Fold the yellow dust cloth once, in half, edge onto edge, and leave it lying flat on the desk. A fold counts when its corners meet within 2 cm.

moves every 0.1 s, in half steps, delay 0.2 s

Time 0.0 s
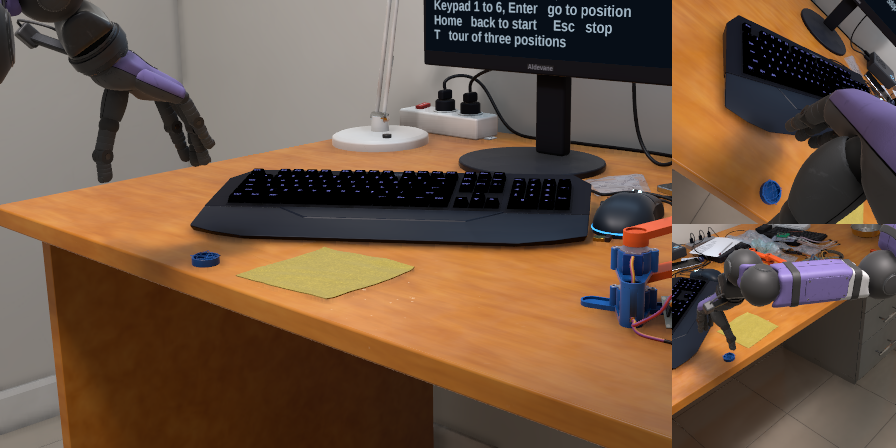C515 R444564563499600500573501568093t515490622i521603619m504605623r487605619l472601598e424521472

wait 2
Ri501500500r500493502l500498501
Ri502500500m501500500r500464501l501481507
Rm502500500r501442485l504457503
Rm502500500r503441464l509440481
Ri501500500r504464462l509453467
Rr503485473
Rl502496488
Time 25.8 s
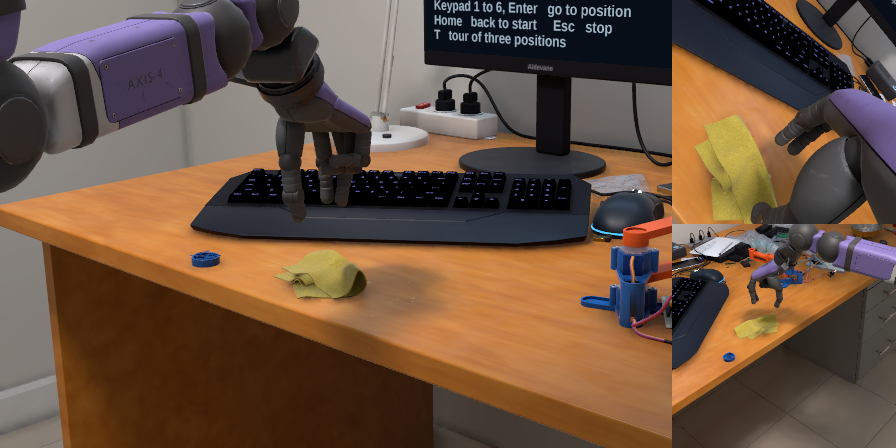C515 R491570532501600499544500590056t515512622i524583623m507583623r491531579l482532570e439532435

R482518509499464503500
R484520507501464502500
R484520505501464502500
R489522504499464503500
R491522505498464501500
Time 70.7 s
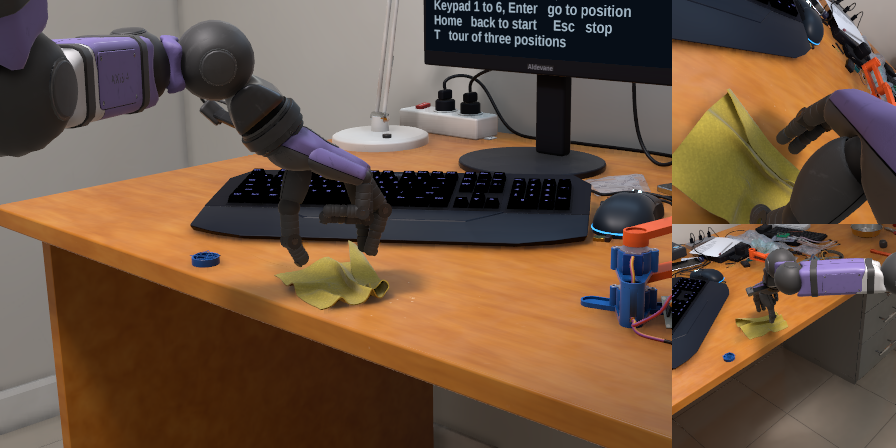C515 R496582532504600494592499539060t515510622i523585622m506585623r491532578l482532570e439528454

R489494539501504502500t500511500i500486501m500488500
R483502554502506503500t500511500i500493500m500488500
R482516552502508503500i500495500m500494500
R488524538504506502500t500504500i500497500m500497500
R493524523504504502500t500492500i500499500
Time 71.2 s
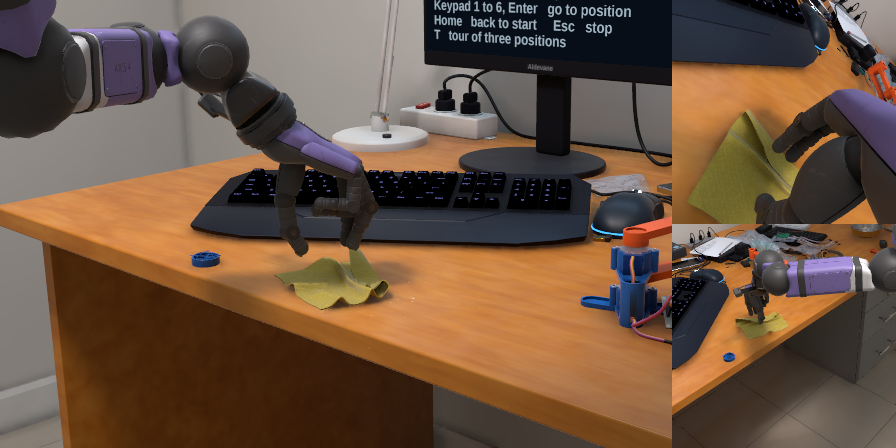C515 R493583542501600495594501535037t515521622i523574623m506573623r491532578l482532570e439525464

R499516505t500500499i500495500m500496499r500499498l501500499
R499504503t500503500i500499500m500499500r500500499l501501500
Rt500502500
Ri500501500
Rt499502500l500500501
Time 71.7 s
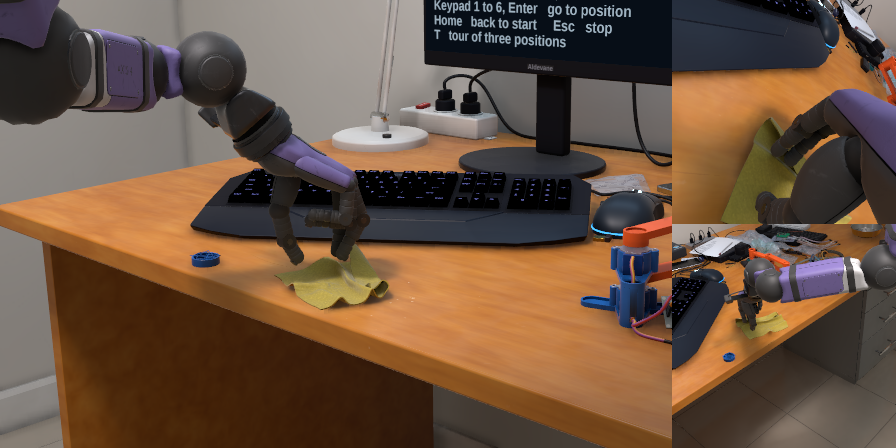C515 R492586545500600496594501533033t516522622i523570623m506570623r492532578l482532570e439524465

R500504500
R500508500
R500510500t500501500
R500508500
R500508500
R500510500
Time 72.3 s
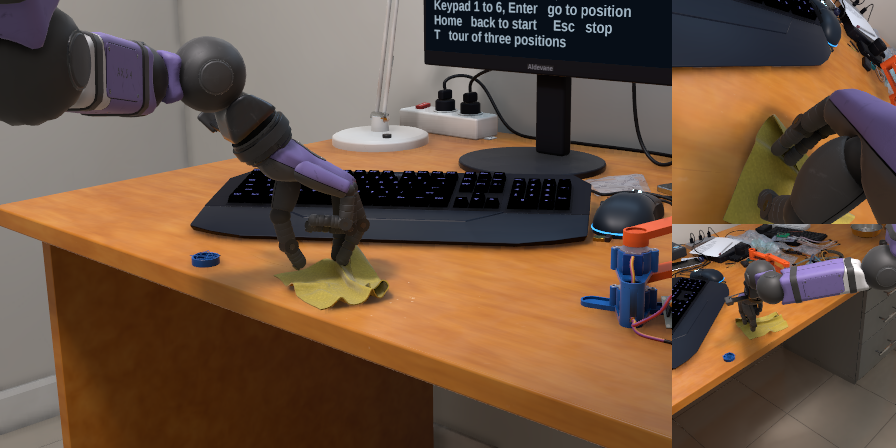C515 R492588545500600496594501533032t515524622i523571623m506571623r491532578l482532570e439524465

R500510500
R500508500
R500508500
R500500500
Rm500501500
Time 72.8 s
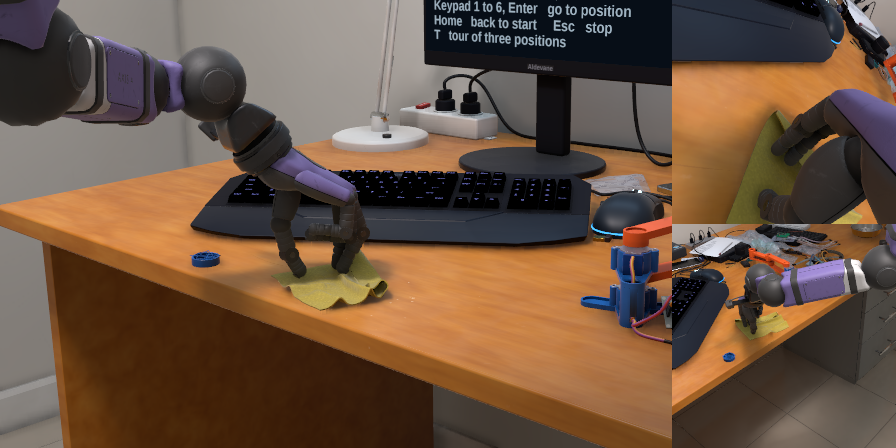C515 R492590545500600497594501533032t514524622i523571623m506570623r491532578l482532570e440524465

Rt501501500
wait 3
R500502500
R502504499
hold
R499504498
hold
hold
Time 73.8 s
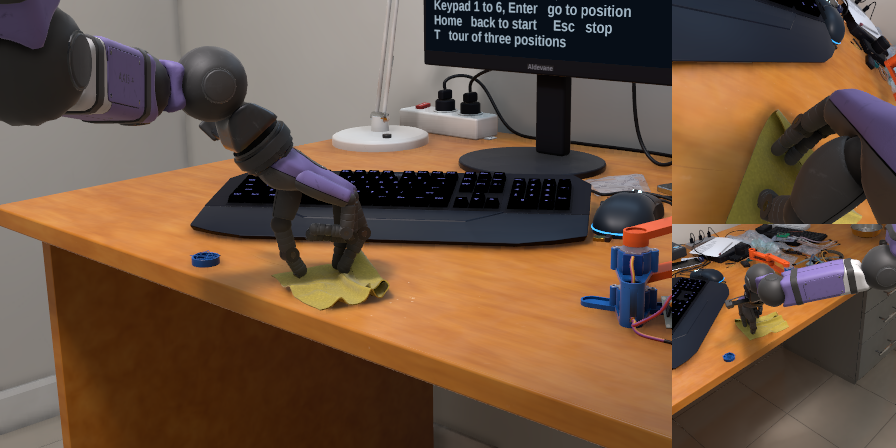C515 R492590545500600497594501533032t515524622i523571623m506571623r491532578l482532570e440525465

R502504499t501496500i500505500m500504500
R504504500t501486500i500515499m500515500
R507504500t501481500i500519499m500519500
R505504501t501481500i501517499m500518499
R504504500t501485499i500505500m500512499
R503504501t501492500i500495501m500503500
R504504500t500506501i500490501m500493501r500499499l501500499
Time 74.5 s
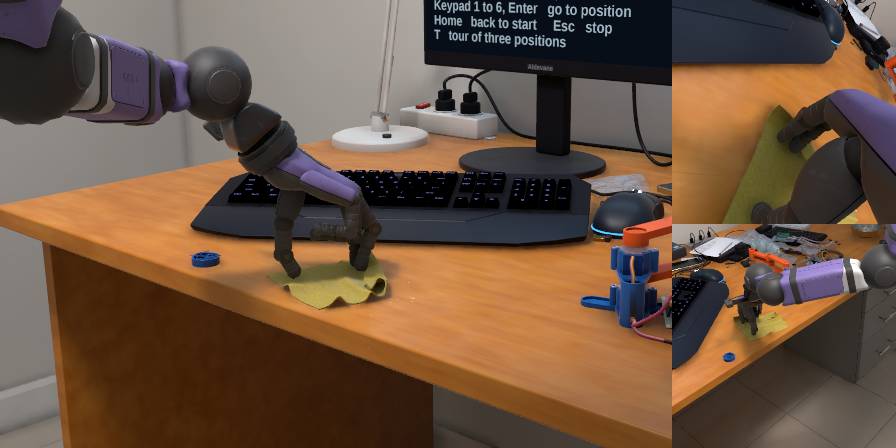C515 R493590546500600497594501533069t515507622i524591622m506591622r491532578l482532570e440524466

R504504500t500515500i500489500m500488500r500499496l501499496
R504504500t500520499i499489500m500488499l502499496
R504504500r500499496l502499496
R504504500t500508500i500496500m500496500r500499496l502500496
R504504500t500501501r500499496l501499496
